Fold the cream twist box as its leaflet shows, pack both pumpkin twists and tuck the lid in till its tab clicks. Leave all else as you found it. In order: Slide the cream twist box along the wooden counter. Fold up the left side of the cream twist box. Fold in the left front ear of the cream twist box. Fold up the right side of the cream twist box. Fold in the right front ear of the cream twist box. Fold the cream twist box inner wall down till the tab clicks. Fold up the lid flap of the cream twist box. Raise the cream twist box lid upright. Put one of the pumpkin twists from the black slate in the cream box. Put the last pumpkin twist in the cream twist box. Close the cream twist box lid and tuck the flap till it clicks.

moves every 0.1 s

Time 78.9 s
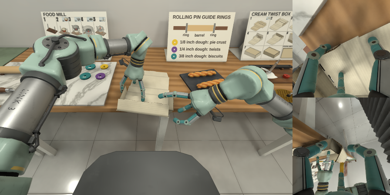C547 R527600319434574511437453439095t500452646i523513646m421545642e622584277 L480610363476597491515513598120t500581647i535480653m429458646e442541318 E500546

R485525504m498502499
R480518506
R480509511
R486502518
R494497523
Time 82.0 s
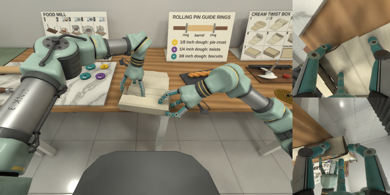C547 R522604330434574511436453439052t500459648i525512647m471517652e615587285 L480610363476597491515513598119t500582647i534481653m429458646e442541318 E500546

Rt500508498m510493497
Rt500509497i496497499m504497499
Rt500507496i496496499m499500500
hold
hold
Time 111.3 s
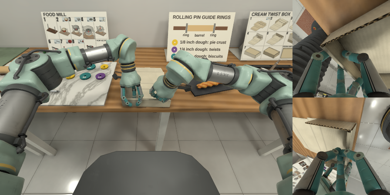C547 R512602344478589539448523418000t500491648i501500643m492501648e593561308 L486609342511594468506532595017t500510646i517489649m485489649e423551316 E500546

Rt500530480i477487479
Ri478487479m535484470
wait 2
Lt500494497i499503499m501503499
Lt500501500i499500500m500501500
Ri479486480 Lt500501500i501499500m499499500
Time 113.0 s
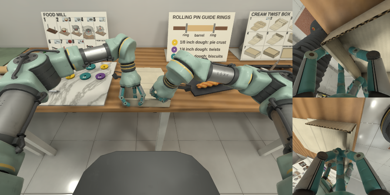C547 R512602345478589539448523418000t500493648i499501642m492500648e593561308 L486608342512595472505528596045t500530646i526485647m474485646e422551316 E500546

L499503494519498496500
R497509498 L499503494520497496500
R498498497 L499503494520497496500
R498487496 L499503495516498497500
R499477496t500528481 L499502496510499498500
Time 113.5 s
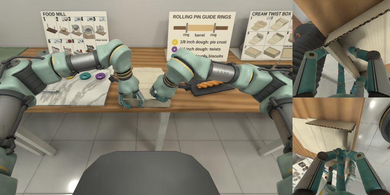C547 R512600344478590538448522417000t500494647i501503643m492501648e593560307 L486609341517599497503503600045t500530646i526485647m474485646e412553312 E500546

R500473496
R501480496
R501490497
hold
hold
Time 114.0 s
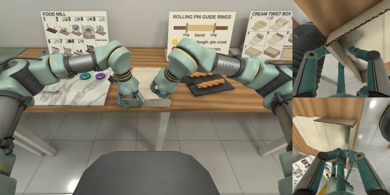C547 R512594343478590538448522417000t500494647i501503643m492501648e593555308 L486609341517598499503500600045t500530646i526485647m474485646e410553311 E500546

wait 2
L501500498
hold
R500500499 L502500498
hold
L501500498
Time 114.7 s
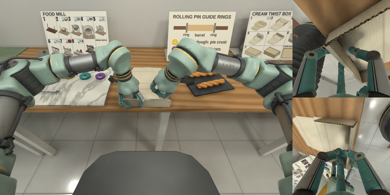C547 R512594343478590538448523417000t500494647i501503643m492501648e593555308 L486609341517598499503500600045t500530646i526485647m474485646e410553311 E500546

hold
hold
Lt500492503i492505500m508505500
Lt500486500m508505501
Lt500484498i492505500m508505500
Lt500481494i495503500m505503500
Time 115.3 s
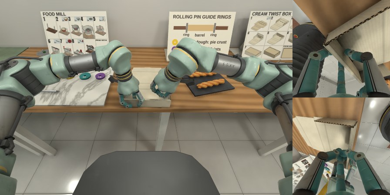C547 R512594343478590538448523417000t500494647i501503643m492501648e593555308 L486609341517598499503500600023t500516646i518489647m481489647e410553311 E500546

Lt500482494
Lt500483494m502501500
Lt500483493i498504499m504504499
Lt500483492i497507498m505508498
Lt500482491i496512497m506512496
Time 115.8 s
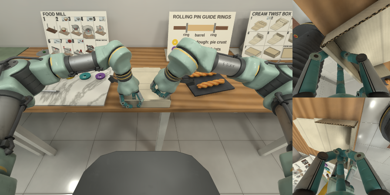C547 R512594343478590538448523417000t500494647i501503643m492501648e593555308 L486609341517598499503500600018t500506645i517486648m482486648e410553311 E500546

Li496516495m507515494
Lt500483490i494517494m507518493
L500501498501500500500
hold
hold
hold
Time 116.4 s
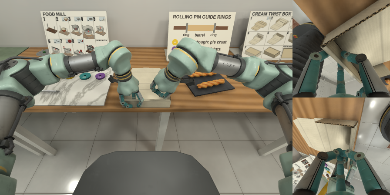C547 R512594343478590538448523417000t500494647i501503643m492501648e593555308 L486609341517598500503500600017t500507646i517487647m483488647e410553311 E500546

hold
hold
hold
L499502499
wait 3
R513493511501499501500t500526482i478485480m534484471
R526486523502497503500t500512490i490492490m521491483 L500502497
R534480534505493506500t500482500i516507502m492508497 L500502491
R532480536508489509500t500463501i531516504m472519499 L501502484500499500500
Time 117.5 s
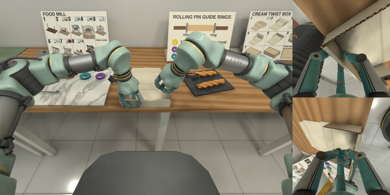C547 R518591349475588539450523416000t500491646i503503642m492501646e599555305 L486609341518598500503499600017t500507646i517487647m483488647e410553311 E500546

R527482535510485511500t500468501i536520505 L501502477
R522483533511484512500t500476499m474516501 L501502474
R520484531512483513500 L501502473499499500500
R518485530512483513500 L501502474
R518485530512483513500 L501502474499498500500
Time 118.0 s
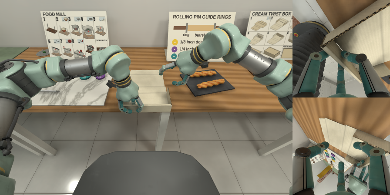C547 R527583363453577543465528411073t500455646i538522647m462522646e609561297 L486609332518598500501500600017t500507646i517487647m482488647e408554310 E500546

R518485531512483513500 L501502475500499500500
R517486532512483513500 L500503480503499500500
R516489535512484513500 L500504486507500500500
R512497541512485512500 L500505492509500500500
R507506548510487510500 L500506494511500500500
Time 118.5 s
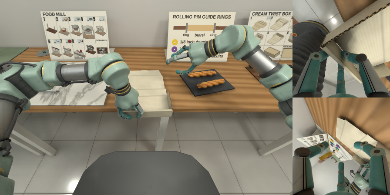C547 R533578377431560540480537409074t500455646i539523647m461523646e610567295 L486610326518598506500494600017t500507646i517487647m482488647e406555310 E500546

R499519551508490507500 L500506495511500500500
R493530551 L500505495511500500500
R487537548 L500504496
R485540544
R481544534500500500500
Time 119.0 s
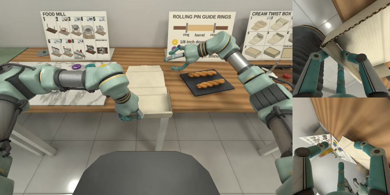C547 R532588398424553537485542410074t500455646i539523647m461523646e594570305 L486611325518597518500482598017t500507646i517487647m482488647e406556309 E500546

R476548522501499500500
R479540510
R486525501501500499500
hold
R497501493
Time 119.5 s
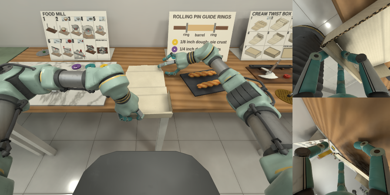C547 R526602405423553537486542410074t500455646i539523647m461523646e582573310 L486611325518597518500482598017t500507646i517487647m482488647e406556309 E500546

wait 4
R494496491
hold
hold
R494496491
hold
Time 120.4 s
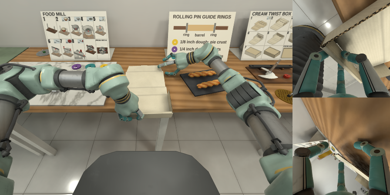C547 R526602406424553537485542410074t500455646i539523647m461523646e581573310 L486611325518597518500482598017t500507646i517487647m482488647e406556309 E500546

hold
hold
R484496491501498500500
R473496491501497500500
R463496491501496500500
R460497492501496500500
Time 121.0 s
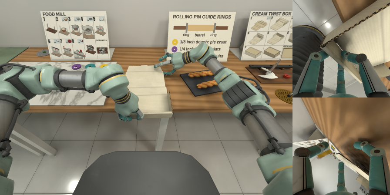C547 R520602406423553536487542410074t500455646i539523647m461523646e578573311 L486611325518597518500482598017t500507646i517487647m482488647e406556309 E500546

R460497491501496500500
R462497491501496500500
R472497490
hold
R492497489
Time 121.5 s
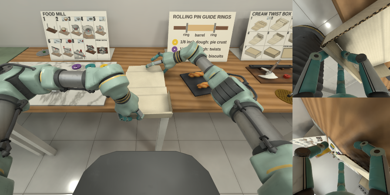C547 R509602406422553533490542410074t500455646i539523647m461523646e569571314 L486611325518597518500482598017t500507646i517487647m482488647e406556309 E500546

hold
hold
hold
hold
R498497488
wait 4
Lt500488493i504501501m497500501
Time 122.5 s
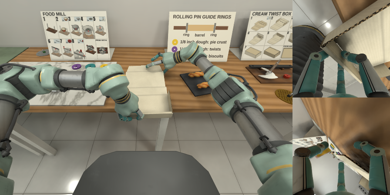C547 R509602406422553533490542410074t500455646i539523647m461523646e569571314 L486611325518597518500482598017t500507646i517487647m482488647e406556309 E500546

Lt500515505i523489505m477489505
Lt500559505i553473499m449473499
Lt500590491i569464485m434465487
R497496488 Lt500579481i555469480m443467477
Lt500544480i534480479m465480479
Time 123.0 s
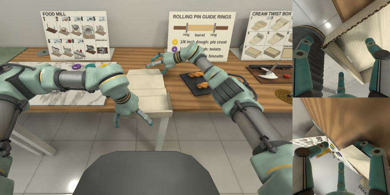C547 R509603406422553533490542410074t500455646i539523647m461523646e569571313 L486612325518597518500482598142t500587643i581453641m421454642e406556309 E500546

Lt500521485
Lt500510491
Lt500505495
Lt500502497i501500499m499499499
hold
hold
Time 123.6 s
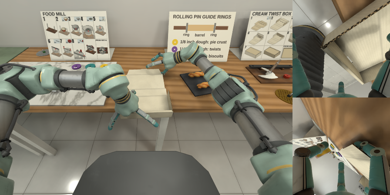C547 R510603406422553533490542410074t500455646i539523647m461523646e570572313 L486611325518597518500482598142t500608627i595445629m405445629e406556309 E500546

L500495498
L500479498
L502462501500500501500
L507454510497499502500
L514459522494498505500
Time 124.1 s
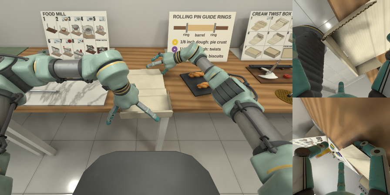C547 R510602406422553533490542410074t500455646i539523647m461523646e570572313 L487601327516597517500483598142t500608627i595445629m405445629e407549310 E500546

L521475535491497507500
L526490544489497509500
R496496489 L527502550488497510500
L525509551489497510500
L518518549492497508500
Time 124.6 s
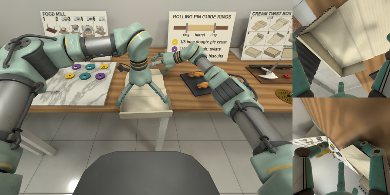C548 R509603406422553533490542410074t500455646i539523647m461523646e570571313 L496598344503600502497498600142t500608627i595445629m405445629e425541315 E500546

L511529543495498505500
L505541531
R494495488502498500500 L501547519
L499541509
L499530503
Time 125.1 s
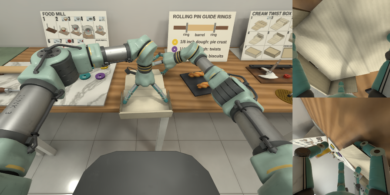C548 R510603406422553533490542410074t500455646i539523647m461523646e569571313 L498613355500600498496502600142t500608627i595445629m405445629e437548317 E500546

R494495487 L499521499
L500518498
L499518497
Ri497500500 L499519497
L498517497
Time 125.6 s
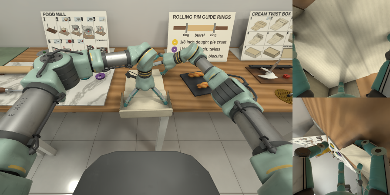C547 R509603406421552533491544410077t500455646i544522647m461523646e569572314 L499617356501600503495497600142t500609627i597444628m404444628e436551318 E500546

Ri494501500
Ri492501500 Lt500501500
Ri490501500 Lm501501501
Li498501502m501502501
Ri488501499 Li497501502
R496493490502499498500i487501499
R495490489505497497500i487502499
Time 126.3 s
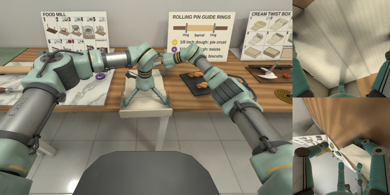C547 R509603406421552533492544411076t500455646i544521646m461523646e569572314 L498617356501600503495497600142t500610627i596445628m404445628e436551318 E500546

R494488488509495495500i486502499 Lt500499501i497500502
R494486488511495495500i486502499 L498515498
R495487487511494494500i485502499
R498488486511494494500i485502500
R499489485510494494500i485502500
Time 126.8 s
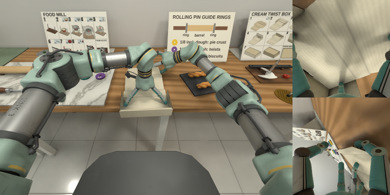C547 R508600404421552534502558418076t500455646i541523646m461523646e573573313 L498616357500600505494495600142t500610627i596445628m405445629e435551318 E500546

R499489483511494494500i485501499 Lt500499500
R498490482511493494500i485501499 Li496501502
R497492480511493493500 Lt500498501
R496494478511493493500i486500499 Li497501503
R496496477511493494500
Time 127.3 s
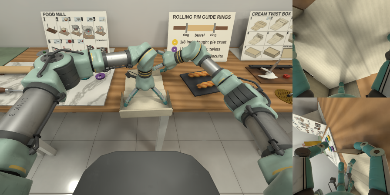C547 R508597399422552535515570430073t500455646i536523647m461523646e581575310 L498617357500600502495498600142t500609627i596444628m404445628e436551318 E500546

R497500475508494495500i490500499e502509497
R499503473i494500499 Li496502503
R499507473i497501499 Li496503504
R500509475i499501499 Li496503504m501501501
R500513480i501502500
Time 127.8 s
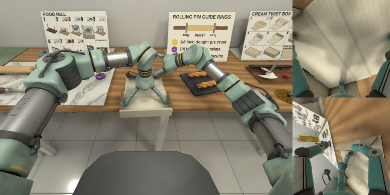C547 R508597390422553535522574437069t500455646i531521646m461523646e588579306 L498617357500600499495501600142t500609627i596444628m404445628e437552318 E500546

R500512484i502503500 Lt500500501i496503504
R499508491i503504500 Lm502501502
R499501498i504504501 Li496504504
R501494508496503502500i504505501 Lm503500502
R503490518490507504500i505505501 Lt500498501
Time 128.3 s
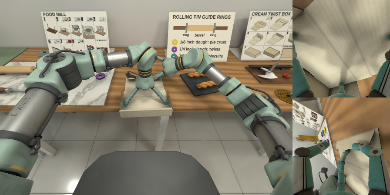C547 R508599388422553535521574436071t500455646i534521646m461523646e589581305 L498617357500600499495501600142t500610626i596445628m403445628e437552318 E500546

R506488525485511506500i505504500
R506488528482512507500i505503500 Lm504500502
R505490521486510506500i505503500 Lt500498501
R502494512i503502500 Lm504500502
R500497503497503502500i502501500 Li496503504
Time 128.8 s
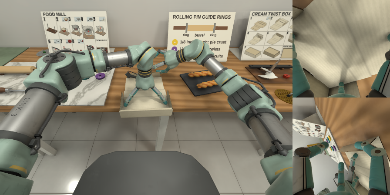C547 R510595397422553534507561421076t500455646i540525647m461523646e583575310 L498617357500600499495501600142t500609627i596445628m404445628e437552318 E500546

R500499499 Lm503500502
Li495503504
Ri499500500
Ri499499500
hold
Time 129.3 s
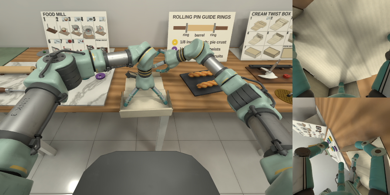C547 R510594398422552535506561421076t500455646i541524647m461523646e582575310 L498617357500600499495501600142t500609627i596445628m404445628e437552318 E500546

R499501498i498499500
R499501499
hold
Ri498500500 Lm504501503
R499501497
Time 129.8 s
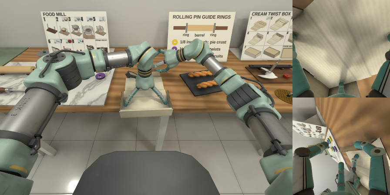C547 R510595398422553535506561421075t500455646i540522647m461523646e582574310 L498617357500600499495501600142t500609627i595445628m404445628e437552318 E500546

Ri498500500 Li495504504
Ri497500500
R500500497499501500500t500495500i502503500m495503500 Lm505501503
R504499499498502501500t500486500i512509499m488507500
R509497501496503501500t500479500i522515499m482511500 L499508496
R514497503495504502500i523515498 L498494496i496503504
R516496503494504502500i518512497m491505500 L498478494501501500500m504500503
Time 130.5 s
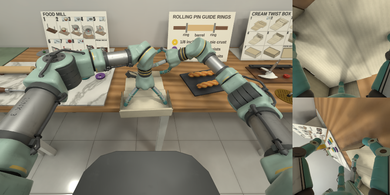C547 R513594399423553535503558418118t500435646i561536646m444533647e582573310 L498616356500600498495502600142t500609627i594446630m406446630e437551318 E500546

R516495503494504503500t500497500i509506498 L498463488504501500500e498483499
R516494501494504503500i498498500 L499453480508501500500t500501500i500500499m500499500e492479498
R516493499495503503500i493495502 L500452470513501500500i503498497m497500498
R516494498495503503500i493495502 L501460463516501501500
R514494496496502504500i496497501 L502478461515500501500m497500498
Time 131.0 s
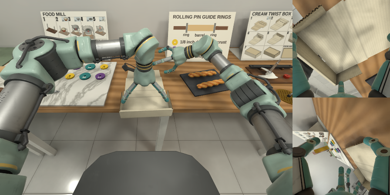C547 R521593401422552534496551414120t500433646i560535646m442534647e584571310 L498600348500599513496487599142t500609627i594446630m406445630e431542316 E500546

R513494493497501505500 L502495462512500501500
R513495490497500506500 L501508472507500500500i501499499
R512496487497499506500 L500511483505500500500
R510497485498499506500 L500509490506500500500
R507499482499498506500 L500506491510500500500
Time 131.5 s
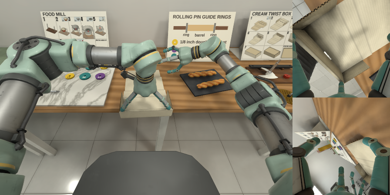C548 R526591399418547533492546412119t500433646i559534646m442534647e587572308 L498602340499597524496476597142t500609627i595445629m404445629e429541316 E500546

R503503481499498505500 L500503489513500500500
R499508480499499504500 L500502489514500500500
R494511482500499503500 L500501492511500500500
R491514484
R491515486
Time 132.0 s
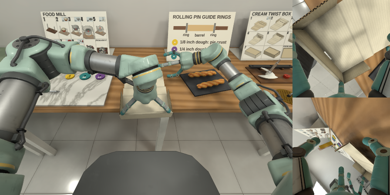C547 R525594394415543531491546411119t500433646i559534646m442534647e592578304 L498602337499593538496462592142t500609627i595445629m404445628e429540316 E500546

R490514486
R493510489
Li501500499
hold
hold
R497501497 Li501499499
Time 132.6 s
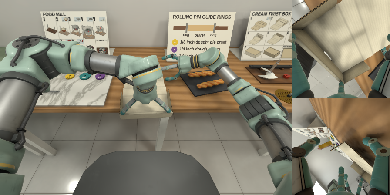C547 R524597391415543531491546411119t500433646i559534646m442534647e593581302 L498602337499592538496462592142t500609627i595445629m404445628e429540316 E500546

R488501497
R476500497499500499500
R467500497499499499500 Lm501500500
R464499497
R473499497 Li499500501
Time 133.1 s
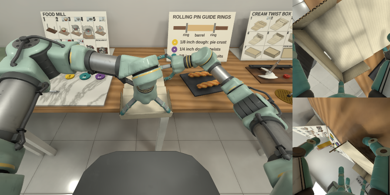C547 R514598391415544530492545411119t500433646i559534646m442534647e589581305 L498602337500592538496462592142t500609627i596444628m406445629e429540316 E500546

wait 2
Lm498499498
R499500497
Lm497499498
L499496498t500491507i491505506m508505506
L499488498t500488510i488507509m511507509
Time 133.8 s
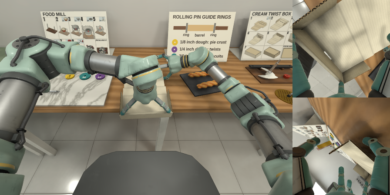C547 R512597392415544530492545411119t500433646i559534646m442534647e587581305 L498602337500593538496462592142t500608629i594445629m405445629e429540316 E500546

L499482497498500500500m511506508
L499482495494500500500t500487510i490506508m509505507
L498486493490500500500t500487508i492505506m508504505
L498492491488499500500t500487508i488507509m512507509
L497498490487499499500t500498500i496503502m504503502
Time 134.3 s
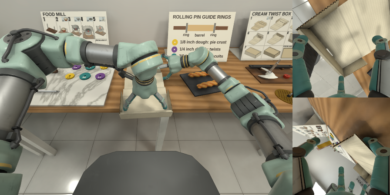C547 R512597392415544530492545411119t500433646i559534646m442534647e587581305 L498596336499595530496470595142t500587644i578454642m421454641e428536315 E500546

L497502489487499499500t500492502i486509506m514508506
L497507488488500499500t500500501i495503503m505503503
L498512486489500500500t500500501i499500501m501500501
L499518485492500500500t500501500i501499500m499499501
L500522485t500498500i495503502m505503503
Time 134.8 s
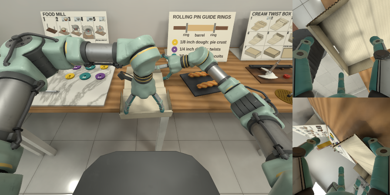C547 R512597392415544530492545411119t500433646i559534646m442534647e587581305 L497599331500599515495485599142t500585645i571459646m428458645e427540315 E500546

L500525487t500497501i500500501m501501501
L500527490499500500500
L500528493t500499501
L500528496
L500526497
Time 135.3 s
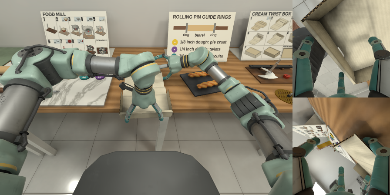C547 R512597392415544530492545411119t500433646i559534646m442534647e587581305 L497609328499599513495487599142t500582646i572459647m429459647e427547316 E500546

L500523498
L500520498
L500517498
R499491494 L500514498
R499475490
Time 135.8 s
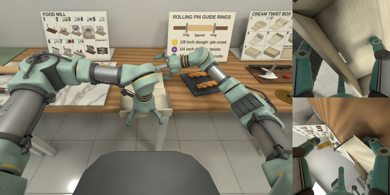C547 R512597391415544530492545411119t500433646i560534646m442534647e587581305 L497616328500599514495486599142t500584646i572459647m429459647e427552316 E500546

R500459484i498499501 L499507498
R500451478 Lt500497502
R501452471e508485501 Lt500496502
R501455466i496499501 Lt500495503
R501460460i495499501 Lt500494503
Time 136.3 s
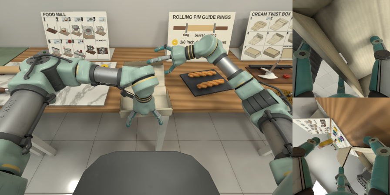C547 R512580384415544530492545411120t500433646i561534646m442534647e594576304 L497616328500599516495484599142t500585645i572459647m429459647e427552317 E500546

R501465455i494499501 Lt500493503
R501471451
R501477447i494500501 Lt500493502
R501485445i494500501 Lt500493502
R501493443 Lt500492503
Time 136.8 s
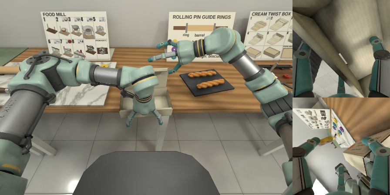C547 R513569365416544530492545411118t500433646i558532647m442534647e605573298 L497616329500599516495484599142t500584646i572459647m429459647e427552317 E500546

R501499451
R500501467i497502500 Lt500492503
Lt500492503
Ri499503500 Lt500492503
Ri501504500
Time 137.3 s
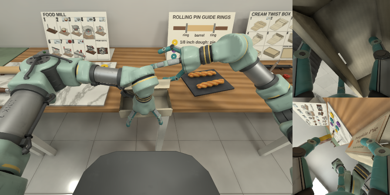C547 R514568354415544530492545411115t500433647i555532647m442534647e611575293 L497616329500599516495484599142t500583646i572459647m429459647e427552317 E500546

Ri501504499
Ri502504499
hold
R500501501t500505500i498499499m503498500 Lt500492501i496503500m504502500
R506500516t500513500i491494500m510494500 Lt500494500i495503500
